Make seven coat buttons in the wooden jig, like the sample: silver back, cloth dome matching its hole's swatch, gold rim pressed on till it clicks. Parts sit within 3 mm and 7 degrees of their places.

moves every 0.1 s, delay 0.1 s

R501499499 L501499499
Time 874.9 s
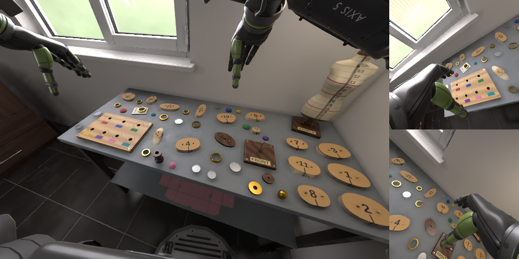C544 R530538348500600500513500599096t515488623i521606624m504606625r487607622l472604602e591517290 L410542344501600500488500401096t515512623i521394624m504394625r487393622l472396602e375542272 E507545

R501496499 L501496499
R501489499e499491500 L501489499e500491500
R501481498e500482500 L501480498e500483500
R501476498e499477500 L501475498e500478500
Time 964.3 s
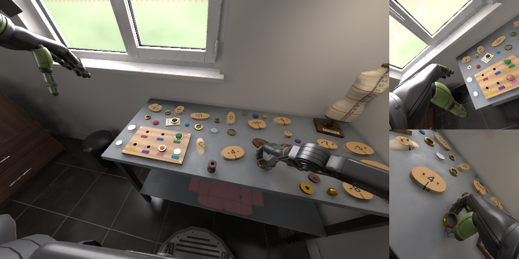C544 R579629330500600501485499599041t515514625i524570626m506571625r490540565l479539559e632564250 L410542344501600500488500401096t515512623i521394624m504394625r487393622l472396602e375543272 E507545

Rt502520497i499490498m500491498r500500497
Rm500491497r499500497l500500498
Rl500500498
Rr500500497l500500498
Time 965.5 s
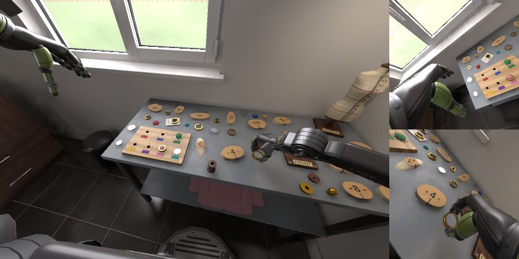C544 R567616334500600500482500598039t515515624i524569626m506570625r490542557l478541551e630561257 L410542344501600500488500401096t515512623i521394624m504394625r487393622l472396602e375543272 E507545

R453498518500497500500
R453499517500496500500
R453499517500496500500
R452498517501497500500
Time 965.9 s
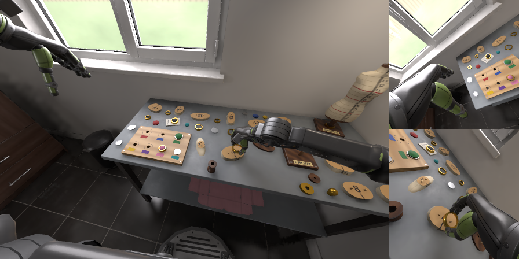C544 R546615342500600499476501597039t515515624i524569626m506570625r489542556l478542551e620563275 L410542344501600500488500401096t515512623i521394624m504394625r487393622l472396602e375543271 E507545

R452498517501497500500
R452499517501496500500
R454499517501497500500
R453499517500497501500
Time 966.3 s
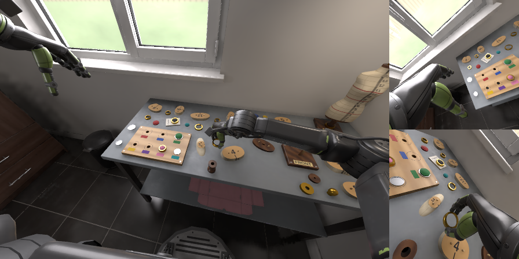C544 R525615350500600500471500596039t515515624i524569626m506570625r489542556l478542551e604565291 L410542344501600500488500401096t515512623i521394624m504394625r487393622l472396602e375543271 E507545

R453499517500496501500
R453499517501496500500
R452499517501497500500
R453499516501497501500
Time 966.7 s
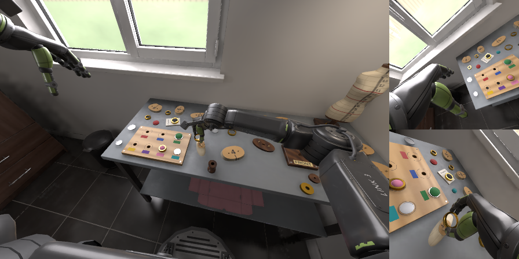C544 R503615358500600499466501594039t515515624i524569626m506570625r489542556l478542551e585565302 L410542344501600500488500401096t515512623i521394624m504394625r487393622l472396602e375543271 E507545

R457500515501497501500
R462501514501497500500
R471502511501497500500
R481502507
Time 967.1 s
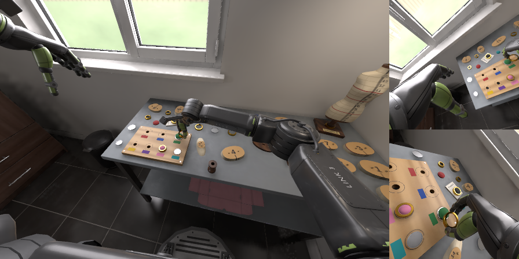C544 R485616365500600499462501592039t515515624i524569626m506570625r489542556l478542551e565565306 L410542344501600500488500401096t515512623i521394624m504394625r487393622l472396602e375542271 E507545

R491501503501499501500
R497500501
hold
R501499499500500500500
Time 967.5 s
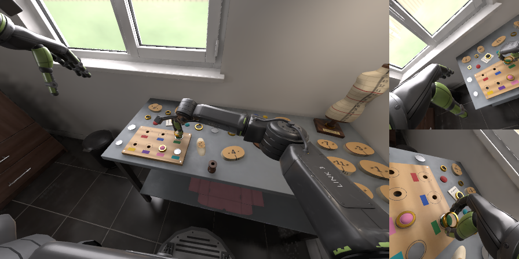C544 R481617366500600500460500592039t515515624i524569626m506570625r489542556l478542551e559565307 L410542343501600500488500401096t515512623i521394624m504394625r487393622l472396602e375542271 E507545

hold
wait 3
R502498498
hold
hold
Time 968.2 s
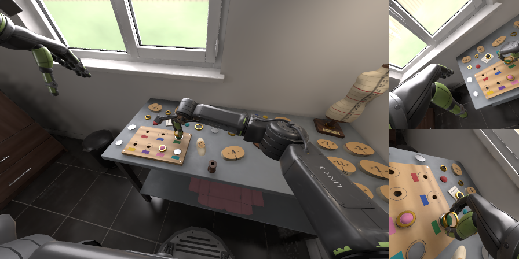C544 R481616366500600500460500592039t515515624i524569626m506570625r489542556l478542551e559565307 L410542344501600500488500401096t515512623i521394624m504394625r487393622l472396602e375542271 E507545

hold
R500504501
R499510503
R499515502
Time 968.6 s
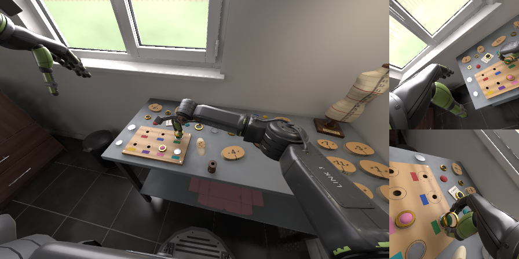C544 R481618367500600500460500592039t515515624i524569626m506570625r489542556l478542551e559565307 L410542344501600500488500401096t515512623i521394624m504394625r487393622l472396602e375542271 E507545

R500515501
R501510500
R501505498
hold
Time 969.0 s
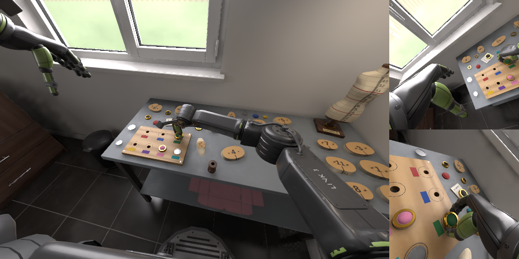C544 R481624367500600500460500592039t515515624i524569626m506570625r489542556l478542551e557568306 L410542344501600500488500401096t515512623i521394624m504394625r487393622l472396602e375542271 E507545

R501499499
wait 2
Rt501515498i499493498m500494498r500501500
Rt500505500i500498500m500498500r500501500
Rt500499500i500501500m500501500r500499500
Rt500497500i500503500m500503500r500499500
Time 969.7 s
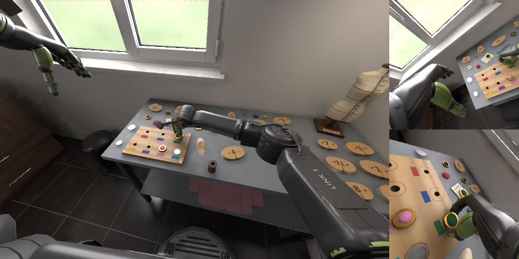C544 R481624367500600500460500592042t515514625i524570626m506571626r490543556l478542551e557569306 L410542344501600500488500401096t515512623i521394624m504394625r487393622l472396602e375542271 E507545

Rt500495500i500505500m500505500
Ri500510500m500509500r500499504l500499504
Rt500500499i500507500m500506500l500499503
Rt500504500r500499507l501498506
Rl501500503
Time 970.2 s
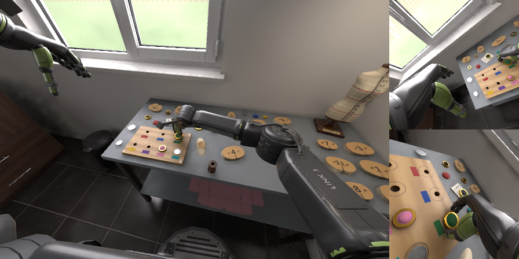C544 R481624367500600500460500592054t515510624i524579626m506579625r490541559l478541554e557569306 L410542344501600500488500401096t515512623i521394624m504394625r487393622l472396602e375542271 E507545

Rr500500504l500500503
Rl500500502
R501497499t500501500r500500502
R501495499
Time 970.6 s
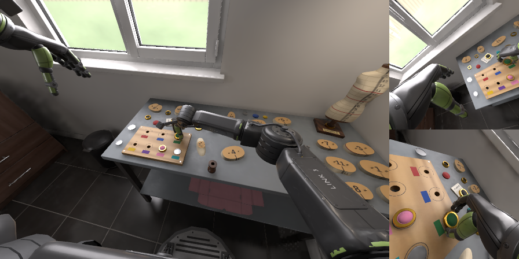C544 R481624367500600500460500592051t515514625i524579626m506579625r490541565l478540558e557569306 L410542344501600500488500401096t515512623i521394624m504394625r487393622l472396602e375542271 E507545

R501491499l501500501
R501489499
R501492499
Rl500499501
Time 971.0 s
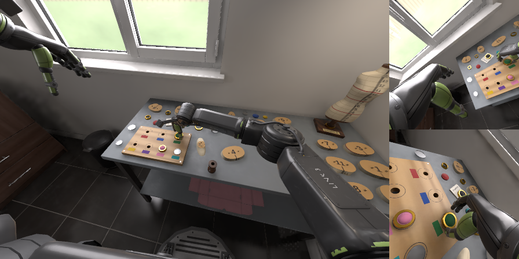C544 R481621367500600500460500592050t515514625i524579626m506579625r490540566l479540559e558567306 L410542344501600500488500401096t515512623i521394624m504394625r487393622l472396602e375542271 E507545

hold
hold
R501499498t500512500i500488500m500488500
hold
R501499497t500508500i500492500m500492500
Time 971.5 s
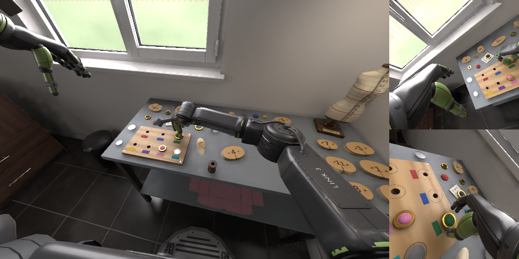C544 R481621367500600500460500592045t515516625i524577626m506577626r490540566l478539560e558567306 L410542344501600500488500401096t515512623i521394624m504394625r487393622l472396602e375542271 E507545

Rt500506499i499497499m500497499r500500499l500500499
R502499498t500503500i500498500m500498500r501500500
R502499498t500504499i499496499m500497499r500500499
R501499498t501510497i499493498m500494498r500500497l501501498
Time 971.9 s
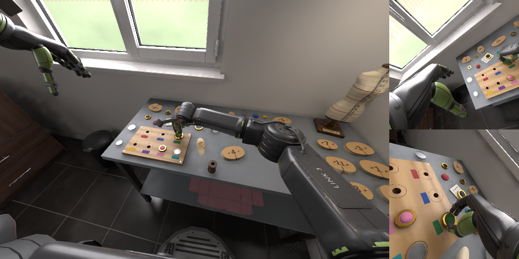C544 R481621367500600500460500592026t515527624i524568625m506567625r490540566l478539559e559567306 L410542344501600500488500401096t515512623i521394624m504394625r487393622l472396602e375542271 E507545

R500500498t499500500i500499500m500500501r500500501l501500501
R500501499t500497501i501502501m500502501
R500503499r500500502
R501503499m500501500
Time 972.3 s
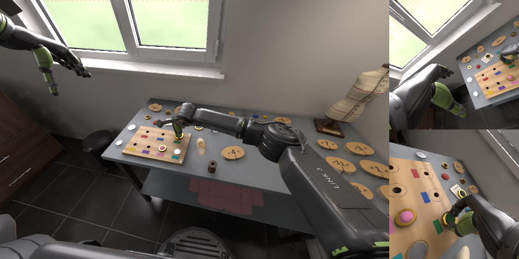C544 R481621367500600500460500592020t515530624i524565625m506565625r490540566l479539559e559567306 L410542344501600500488500401096t515512623i521394624m504394625r487393622l472396602e375542271 E507545

R501505498i500501500
R501506498
R501507499
Rt500498500
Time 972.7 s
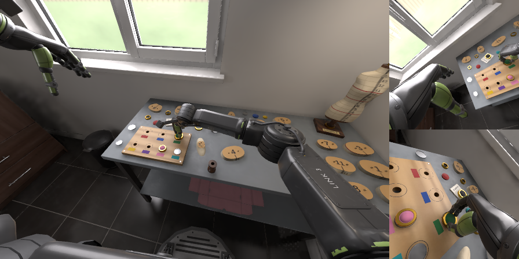C544 R481622367499600500460499592022t515529624i524565625m506566625r490540566l479539560e558568307 L410542344501600500488500401096t515512623i521394624m504394625r487393622l472396602e375542272 E507545

Rt500498501
Ri500502501
Rm500502501
R502506498t501493501i500506501m500506501
R502502498i500508500m500507500
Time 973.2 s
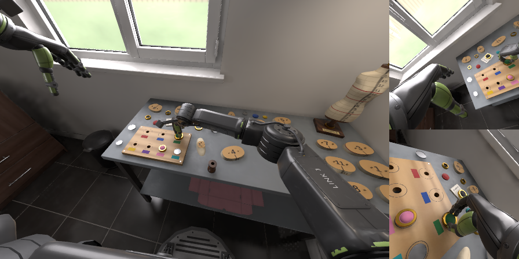C544 R481622367499600500460500592022t514528624i523565625m506566625r490540566l479539560e558568307 L410542344501600500488500401096t515512623i521394624m504394625r487393622l472396602e375543272 E507545

R502497499t501491500i500508500
R502492500t500496500i500507500m500505501
R501485499t500501499i500501500m500500501
R501476498i500497500m500498500
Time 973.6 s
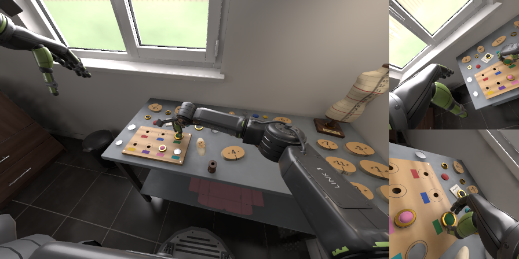C544 R481620366500600500460500592038t515521625i523574625m506573626r490540566l479539560e559567306 L410542344501600500488500401096t515512623i521394624m504394625r487393622l472396602e375542271 E507545

R501469498t500502500
R501464499
R500462499m500499500
R500468499
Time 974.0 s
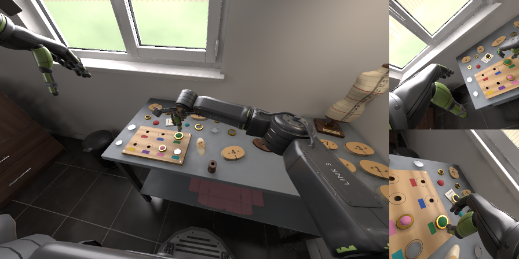C544 R481606367499600500461500592033t515523624i523570625m506571625r490540566l479539560e560560307 L410542343501600500488500401096t515512623i521394624m504394625r487393622l472396602e375542271 E507545

R501477499e498482501
R501488499e497486500
R501495499
hold
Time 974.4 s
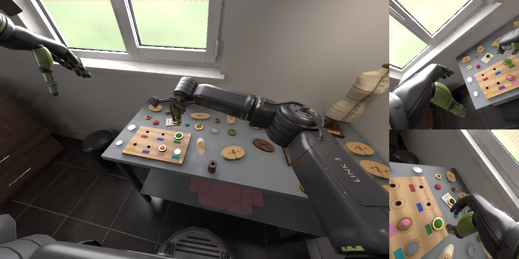C544 R481598366500600500460500592032t515523625i523570625m506570625r490540566l479539560e560552308 L410542344501600500488500401096t515512623i521394624m504394625r487393622l472396602e375542271 E507545

hold
B500500501
B502502508
B506505520
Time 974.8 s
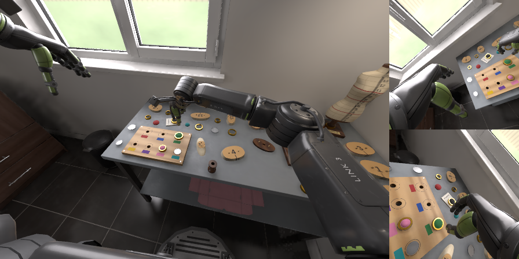C544 R481598366500600500460500592032t515523625i523570625m506570625r490540566l479539560e560552307 L410542344501600500488500401096t515512623i521394624m504394625r487393622l472396602e375542272 E507545

B511509535
B515512548
B517515558
B519517566
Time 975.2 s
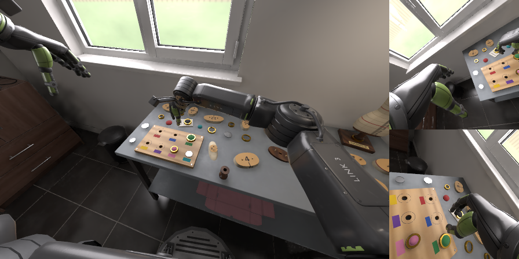C544 R481598367499600500460500592032t515523625i523570625m506570625r490540566l479539560e561552305 L410542344501600500488500401096t515512623i521394624m504394625r487393622l472396602e377542273 E507545

B520518570
B521518572
B520518569
B518517564
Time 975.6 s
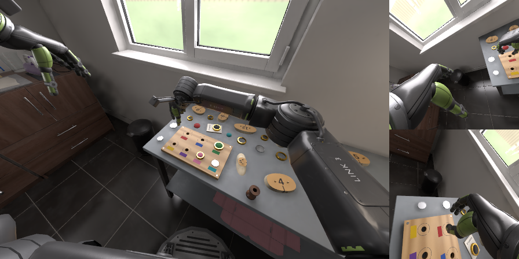C544 R481598366500600500460500592032t515523625i523570625m506570625r490540566l479539560e562552305 L410542343501600500488500401096t515512623i521394624m504394625r487393622l472396602e377542273 E507545

B516515556
B513511545
B510508532
B506504518
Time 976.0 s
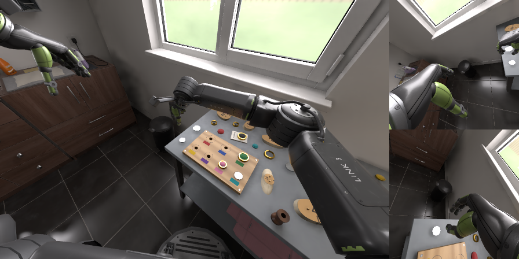C544 R481598366500600500460500592032t515523625i523570625m506570625r490540566l479539560e562552306 L410542343501600500488500401096t515512623i521394624m504394625r487393622l472396602e377542272 E507545

hold
hold
hold
hold
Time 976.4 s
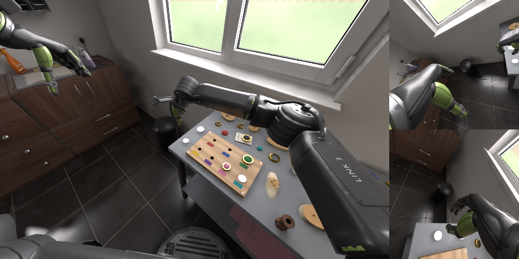C544 R481598366499600500460500592032t515523625i523570625m506570625r490540566l479539560e560552308 L410542343501600500488500401096t515512623i521394624m504394625r487393622l472396602e375542271 E507545

hold
E493501
E471503
L502498498 E439507
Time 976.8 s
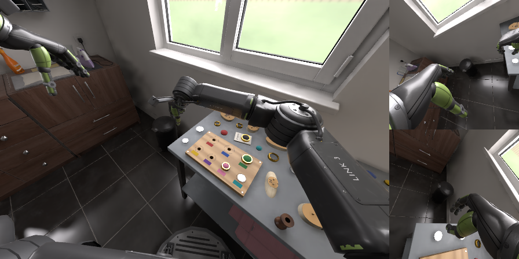C544 R479598366500600500459500591032t515523625i523570625m506570625r490540566l479539560e558552308 L408542342501600500490500401096t515512623i521394624m504394625r487393622l472396602e375542269 E506545

R502498499 E406510
E385513
E381513
E395511
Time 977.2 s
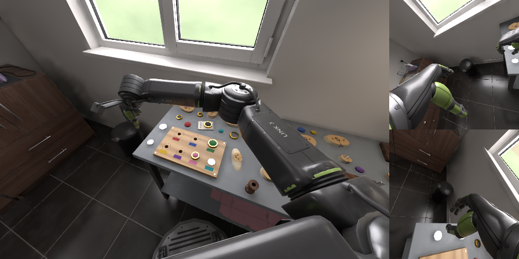C547 R428597348500600500427500568032t515523625i523570625m506570625r490540566l479539560e524551325 L372541298501600500529500404096t515512623i521394624m504394625r487393622l472396602e370541218 E484547

E426508
hold
hold
hold
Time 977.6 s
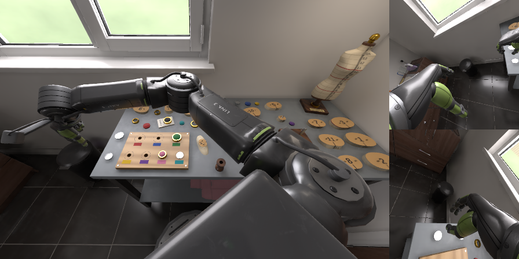C549 R396596320500600500409500542032t515523625i523570625m506570625r490540566l479539560e494551328 L358540255500600501557500418096t515512623i521394624m504394625r487393622l472396602e380541178 E466549

hold
hold
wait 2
R503508500t500497500i500503500m500503500
R506519501
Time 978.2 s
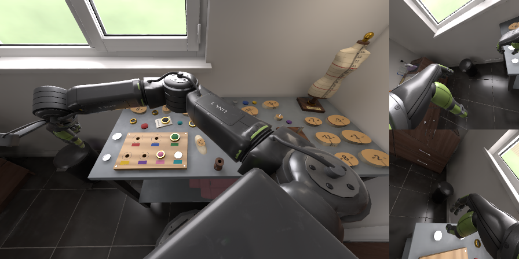C549 R395597319500600500409500541032t515523625i523570625m506570625r490540566l479539560e493551328 L358540254500600501558500419096t515512623i521394624m504394625r487393622l472396602e381541177 E465549

R509530502
R512536503
R516534503
R519527505
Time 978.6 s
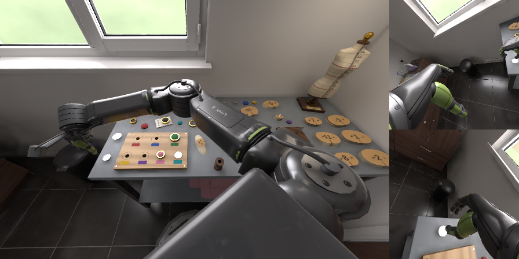C549 R399611320500600500409500541038t515520625i523573625m506573626r490540566l479539560e495557330 L358540254500600501558500419096t515512623i521394624m504394625r487393622l472396602e381541177 E465549

R518515504
R514506503
R508501502
hold
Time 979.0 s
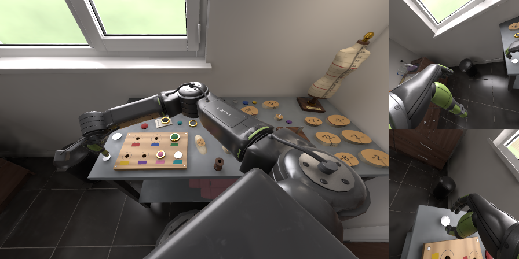C549 R405617321499600500409500541038t515520625i523573625m506573626r490540566l479539560e501561334 L358540254500600501558500419096t515512623i521394624m504394625r487393622l472396602e380541177 E465549

hold
hold
R501505499
R500512498
R500518498
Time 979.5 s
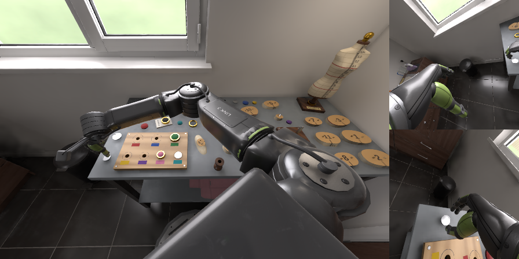C549 R405618321500600500409500541038t515520625i523573625m506573626r490540566l479539560e502562334 L358540254500600501558500419096t515512623i521394624m504394625r487393622l472396602e381541177 E465549

R500519499
R501513499
R501506499
R501502500
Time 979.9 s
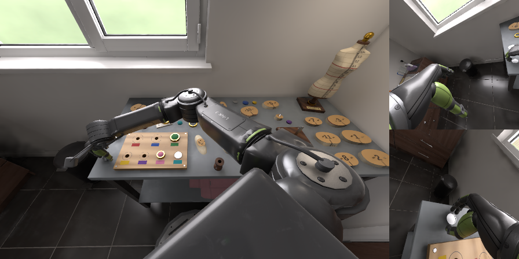C549 R405626321500600500409500541038t515520625i523573625m506573626r490540566l479539560e501566333 L358540254500600501558500419096t515512623i521394624m504394625r487393622l472396602e381541177 E465549

hold
hold
hold
Rt500506500i500495500m500495500
hold
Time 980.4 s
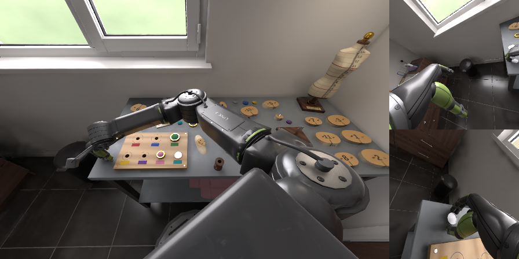C549 R405627321500600500409500541038t515520625i523573625m506573626r490540566l479539560e501566332 L358540254500600501558500419096t515512623i521394624m504394625r487393622l472396602e381541177 E465549

Rt500506500i500495500m500494500
Rt500505500i500495500m500494500
Rt499500500i500495500m500499500
Rt500504499i500498500m500498499
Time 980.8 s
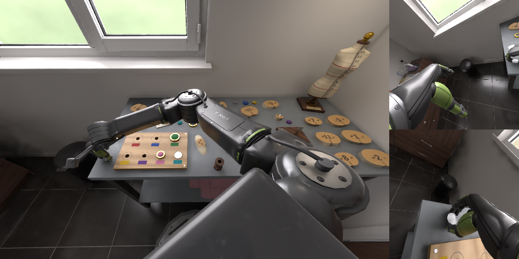C549 R405627321500600500409500541027t515525625i524567626m506567626r490540566l479539560e501566332 L358540254500600501558500419096t515512623i521394624m504394625r487393622l472396602e381541177 E465549

Rt501511497i500497499m500495498r500500498l500501498
Rt502518495i499495498m500492497r500500497l500500497
Rt501513497m500494498r500500497l501500497
Rr500500497l501500497
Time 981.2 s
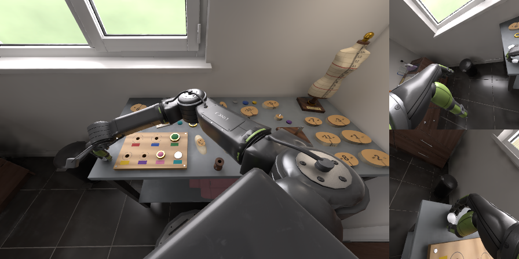C549 R405627321500600500409500541025t516527624i524567626m507567626r490540564l479539558e501566332 L358540254500600501558500419096t515512623i521394624m504394625r487393622l472396602e381541177 E465549

Rr500500497
Rr500500497l500500498
Rr500500497l500500498
hold
Rr500501497l500501498
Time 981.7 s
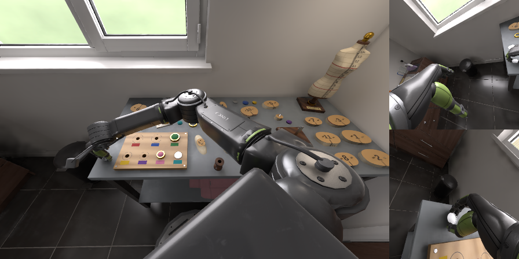C549 R405627321500600500409500541025t515527624i524567625m507567626r491540559l479539554e501566332 L358540254500600501558500419096t515512623i521394624m504394625r487393622l472396602e381541177 E465549

hold
hold
R502494499r499501498l500501499
R503487499
R507478500
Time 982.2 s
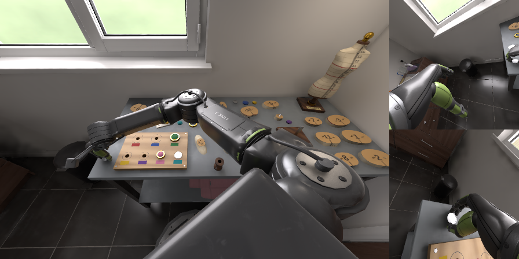C549 R405626321500600500409500541025t515527624i524567625m507567626r490541557l479540552e501566333 L358540254500600501558500419096t515512623i521394624m504394625r487393622l472396602e381541177 E465549

R514474501m499493497r500502499l500501499
R528479502
R540487501t501513497
R541494501i499494498
